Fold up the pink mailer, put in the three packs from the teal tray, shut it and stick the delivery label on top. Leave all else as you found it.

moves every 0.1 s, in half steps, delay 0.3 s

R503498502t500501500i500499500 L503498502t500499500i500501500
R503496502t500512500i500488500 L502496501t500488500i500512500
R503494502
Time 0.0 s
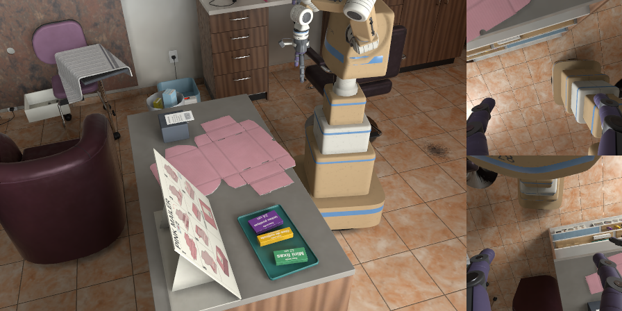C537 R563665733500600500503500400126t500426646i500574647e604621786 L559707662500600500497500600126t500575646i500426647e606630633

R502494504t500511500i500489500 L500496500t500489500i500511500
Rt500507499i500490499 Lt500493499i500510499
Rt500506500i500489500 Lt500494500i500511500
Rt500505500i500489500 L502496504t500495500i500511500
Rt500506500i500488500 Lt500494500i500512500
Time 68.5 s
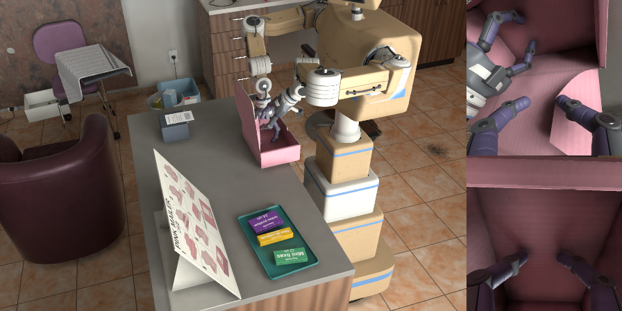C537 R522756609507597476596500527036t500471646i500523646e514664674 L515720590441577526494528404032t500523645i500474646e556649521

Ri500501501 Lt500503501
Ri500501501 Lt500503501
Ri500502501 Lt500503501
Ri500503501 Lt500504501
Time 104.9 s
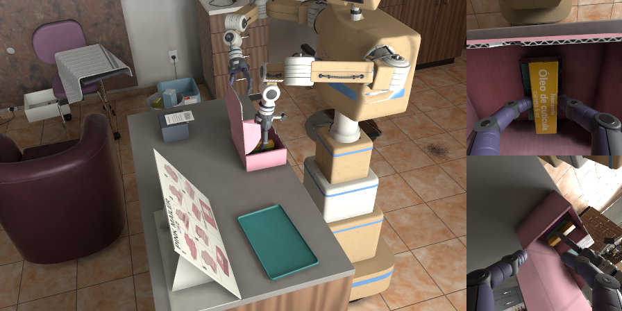C537 R499721644512570430577449462044t500469646i500530647e525662737 L514749594483598496523500403034t500526646i500476646e545652554

R496490472489524472500 L512460487506524509500
R495488474489524472500 L516488482507532510500
R492484474489524472500 L514496481509534512500
R491482478488522469500 L516498482508534513500
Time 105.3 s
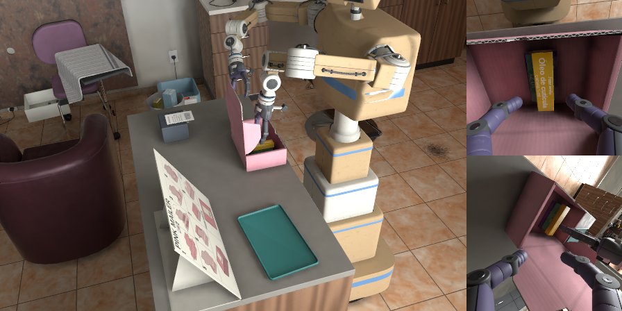C537 R498721637511563423557433453044t500469646i500530647e524666736 L514736593481598498519501402057t500537646i500463646e547644551

R491480481489520467500 L516496482508534513500
R489476484488520469500 L517496480508534513500
R488476486488520469500 L514498481509532512500
R486474489488518466500 L514498481510534513500
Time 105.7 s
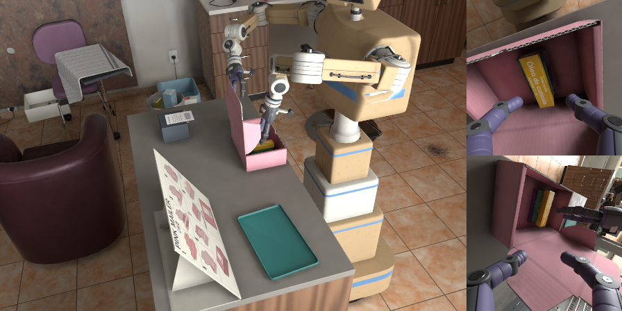C537 R496718632510554417532419451044t500469646i500530647e524670735 L516735590473596508495507400057t500537646i500464647e550643538

R486474492488514466500 L513498480509534514500e532516434
R485472496488514466500 L514498478508534513500e535516436
R484470498488512466500 L513498480508534513500e537518440
R482468501486508465500 L511498481509534512500
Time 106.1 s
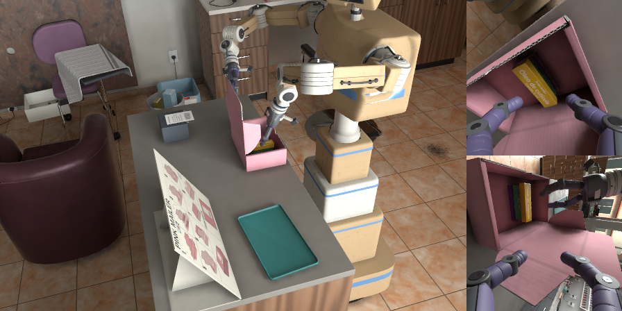C537 R493713629510545411505411455044t500469646i500530647e524673734 L519735586468592521470511405056t500537646i500464647e555645525

R480470503487504463500 L510498480509534512500
R479470505487502463500 L508498479509534514500
R478468506487500463500 L509498477509534514500
R484474505489500472500 L509498477508534513500
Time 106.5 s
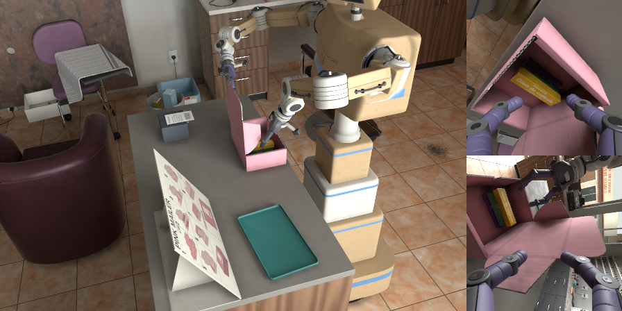C537 R489707628513534407478409464044t500469646i500530647e523675733 L521735583467588535446512416056t500537646i500464647e562648512

L508498479508534513500
L507498480508534513500
L507498478509534514500
R503498500500500500500 L508500479509534512500
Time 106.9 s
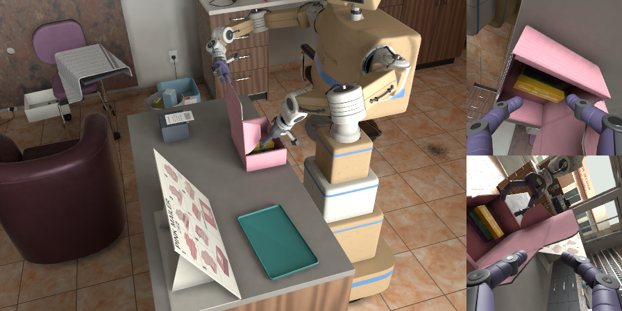C537 R484701630519522404456415472044t500469646i500530647e522676729 L522735578469582548427511433056t500537646i500464647e571653502

L507500478508534513500
L505498479508534513500e508502496
L505498479508534513500
L501506486507526510500
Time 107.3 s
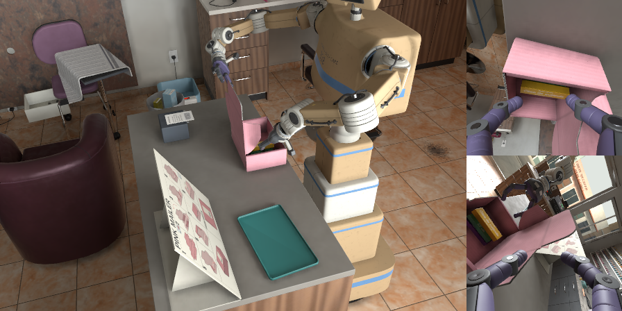C537 R484701630519521404455415472044t500469646i500530647e522677729 L524735574475576559412507454056t500537646i500464647e578656497

L494520495
L493526502
L498526503
L502522501
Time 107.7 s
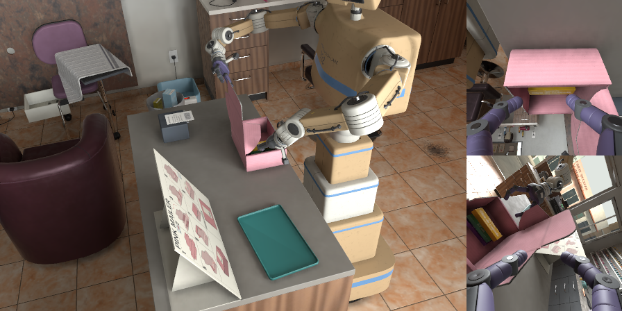C537 R484701629519521404455415472044t500469646i500530647e521677729 L524735570483571568403500475056t500537646i500464647e580657496

L503528500498500499500
R500498500 L503530500i500502501
Lt500500501i500502501
L506530499t500497500i500507500
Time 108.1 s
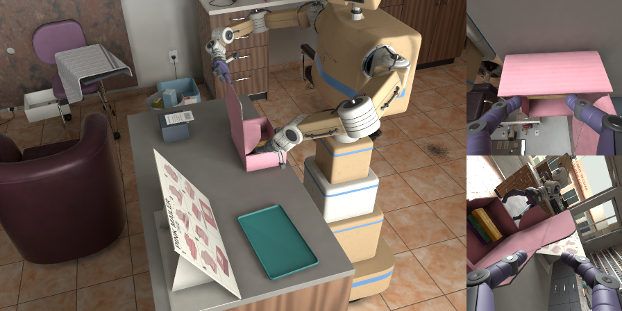C537 R484701630519521404455415472044t500469646i500530647e521676729 L523739571483569570403500476057t500536646i500463646e578660497

Lt500493500i500513500
hold
Li500514500
hold
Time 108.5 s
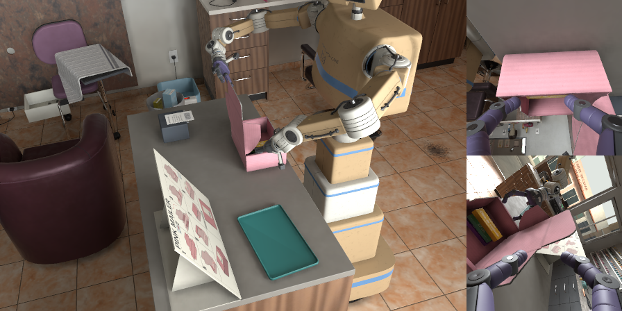C537 R484701630519521404455415472044t500469646i500530647e521676729 L522739571483569571403500477057t500534645i500461645e577660497

R501496498
hold
Lt500495500i500513500
Li500512500
hold
R502498494 Lt500496500
R506498472500500497500
R509498447
R515498439499498504500
R516498447498498513500
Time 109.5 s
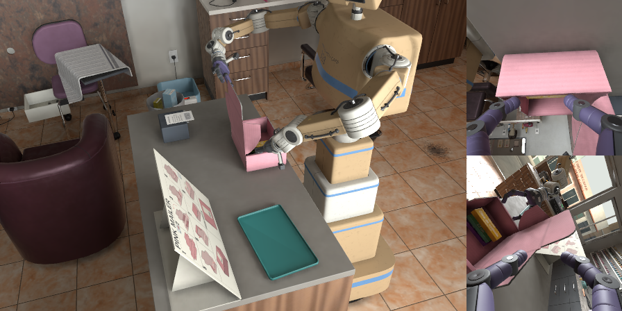C537 R484701629519521404454415472044t500469646i500530647e521677728 L522739571483569571403500477057t500534645i500461645e578660497

R514498471495500524500
R513500490491500533500
R510500500491500536500
R509500502491500536500
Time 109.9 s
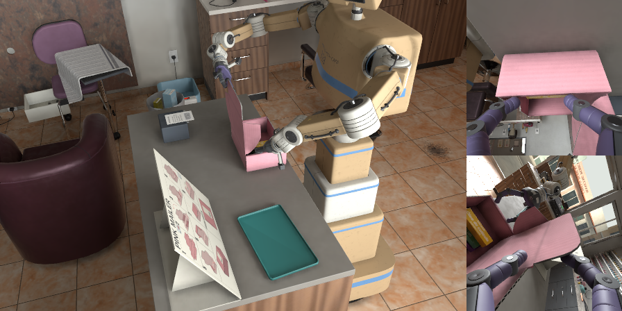C537 R487701617519521404459413473044t500469646i500530647e519679722 L522739571483569571403500477057t500534645i500461645e577660497

R510500503491500536500
R510502503490502537500i500500499
R510504503491506536500
R510504503492508534500i500500499e515506524
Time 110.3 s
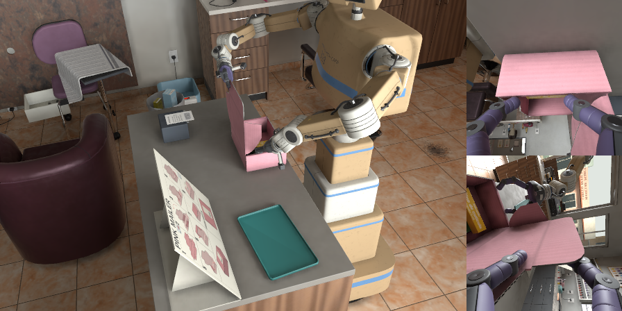C537 R489701617514519403483404479044t500469646i500530647e521680725 L522739571483569571403500477057t500534645i500461645e578660497

R510504503493510537500
R510504503493510537500i500498500
R510508503494510538500t500498501
R509510504494512538500t500497501
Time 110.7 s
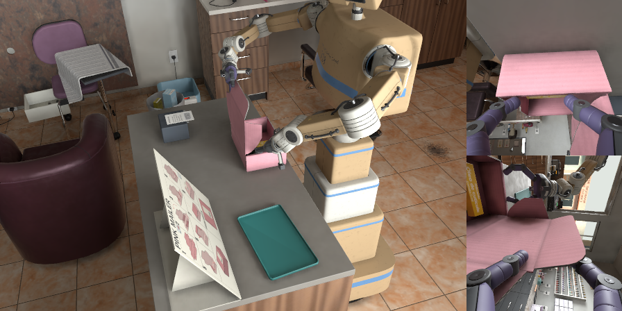C537 R491702617506516401506401485044t500471646i500531646e524682730 L522739571483569571403500477057t500534645i500461645e577660497

R509514504496512539500i500498500
R509516504497512538500t500495501
R509524504495512536500t500493501
R508534503495512534500t500492501i500497500
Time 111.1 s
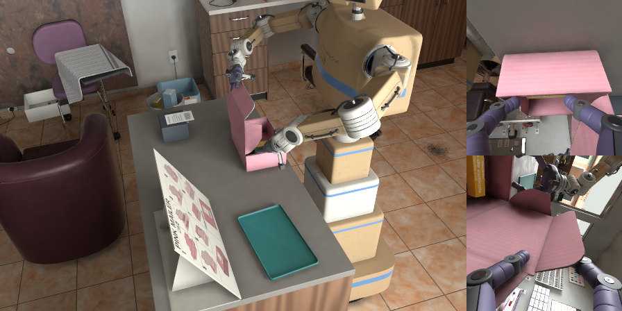C537 R493703618495511401530405488042t500473646i500531647e527685734 L522739571483569571403500477057t500534645i500461645e577660498

R502558501497512518500t500491502i500496500
R497572498500510497500t500490502
R497556498t500491501i500492499
R499532502501502498500t500501500i500493499
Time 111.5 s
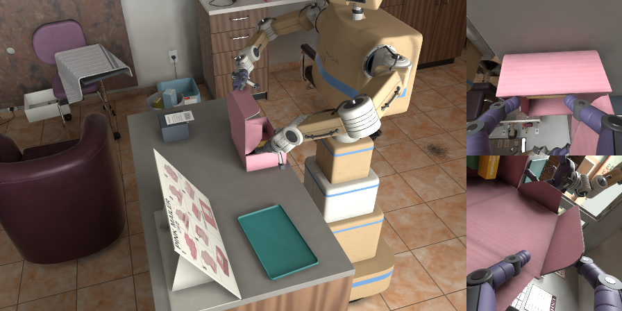C537 R495708619485505401550414488044t500473645i500534647e532689736 L522739571483569571403499477057t500534645i500461645e577660498

R498548526500498507500t500510498i500486497
R499578552496496515500t500518496i500476494
R500582560500498520500t500521493i500466489
R501566553506498522500t500493501i500501500
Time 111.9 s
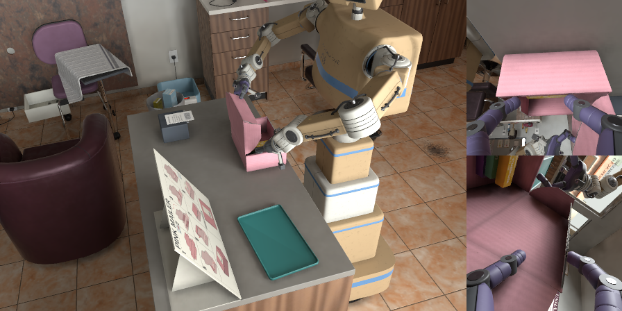C537 R494717619482504402548413488052t500469646i500537648e534695735 L522739571483569571403500477057t500534645i500461645e577660498

R494542538509500522500t500486503i500513504
R488524526511502523500
R483508513512504524500e492486504
R481496506514504525500e488480503
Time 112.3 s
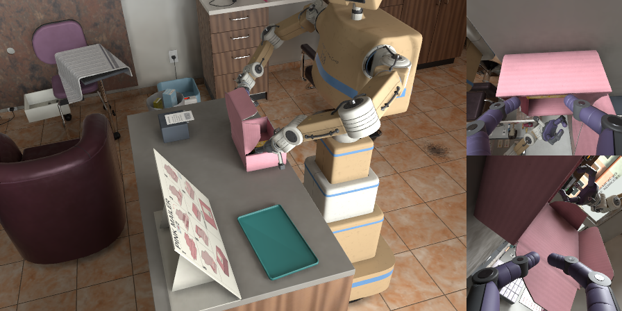C537 R494733631484504401561421487019t500481643i500516643e538699737 L522739571483569571403500477057t500534645i500461645e578660497

R478486499514502525500e485478504
R479478495513502522500
R480470490516506519500
R487466488518510516500
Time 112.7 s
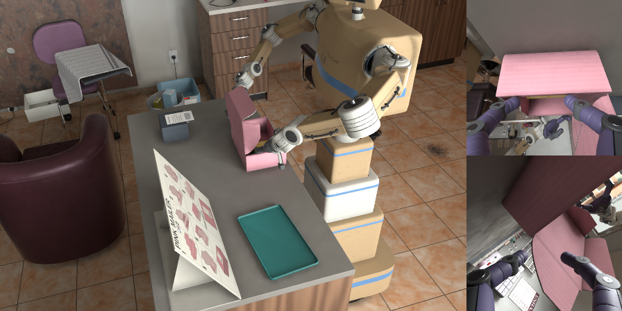C537 R490734634480509402573435479043t500470646i500530647e537696738 L522739571483569571403500477057t500534645i500461645e577660497

R492460484518510516500
R499458482516508515500
R504458481516510512500
R513460482517514507500
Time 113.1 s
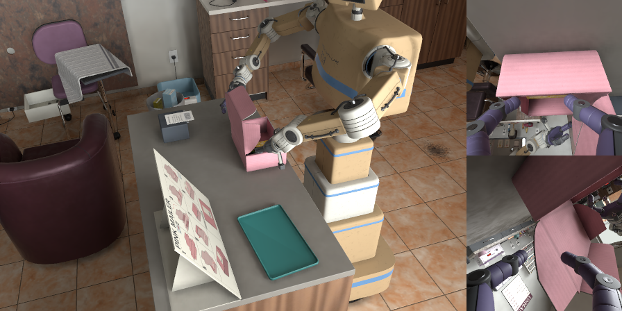C537 R486729632474517405580448469043t500470646i500530647e535691739 L522739571483569571403500477057t500534645i500461645e578661497

R534474498509514502500
R557488510502512494500
R569496501499514492500
R566496482499516492500
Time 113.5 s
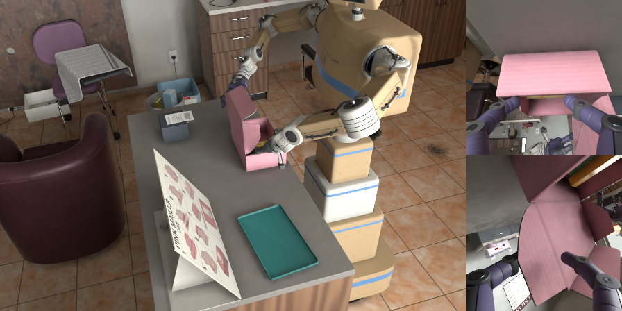C537 R487721628465525410580458457044t500470646i500530647e533687740 L522739571483569571403500477057t500534645i500461645e578661497

R557496460497516490500
R549496444496516489500
R532496434493518490500t500505500e484560434
R514496431493522490500t500506500
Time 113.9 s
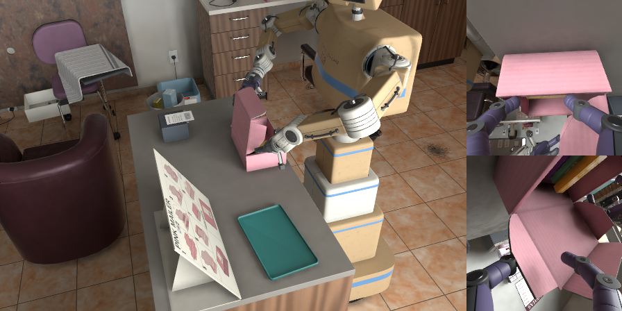C537 R499720628457528414572454449047t500466646i500530647e537688743 L522739571483569571403500477057t500534645i500461645e578661497

R496496432493522490500
R479496437494522491500t500506500
R462496447494526491500t500504499
R455496459496528492500t500503499
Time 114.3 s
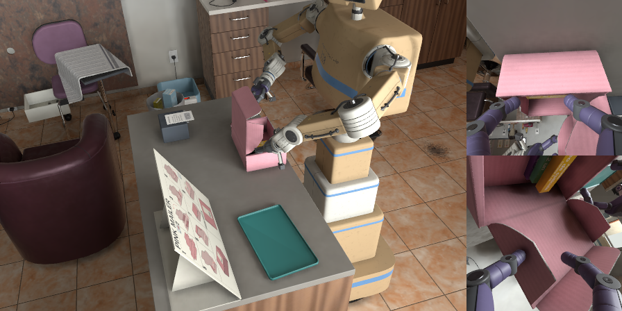C537 R504720616447528420561447441045t500468646i500530647e535700732 L522739571483569571403500477057t500534645i500461645e577660498

R468496476496520495500
Rt500500499
R496498499500502500500t500499500
R498498499t500498501
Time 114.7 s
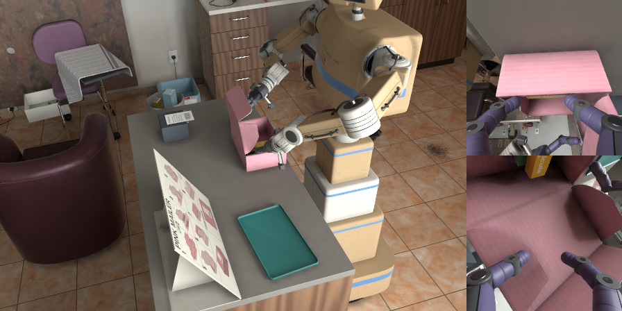C537 R496719606436529429546441433041t500473646i500530647e533709715 L522739571483569571403500477057t500534645i500461645e577660498

Rt500497501
R500498500t500497501
Rt500496501
R505498506
